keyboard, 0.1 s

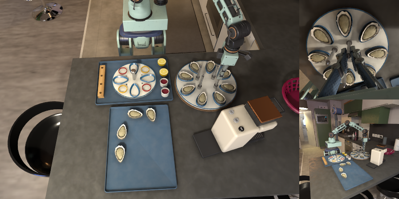R 352 846 689, 0 100 1, -15 1 -99, 11. Base. Camera 973, -1 84 54, 100 1 0

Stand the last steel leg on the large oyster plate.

> f2 x11
